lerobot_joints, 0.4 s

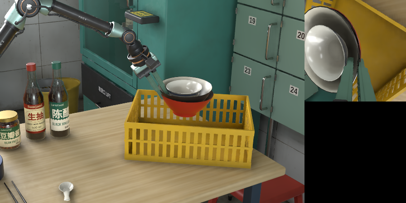R joints 11 31 84 33 -90, 588 -114 198, 51 -10 -85, -84 16 -52, 7. Camera -228 -1397 782, 48 79 -37, 86 -51 2
{"j1.pos": 11.0, "j2.pos": 30.9, "j3.pos": 84.4, "j4.pos": 33.1, "j5.pos": -89.9, "grip.pos": 8}

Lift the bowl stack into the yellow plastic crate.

{"j1.pos": 11.7, "j2.pos": 42.0, "j3.pos": 84.3, "j4.pos": 21.0, "j5.pos": -90.1, "grip.pos": 0}
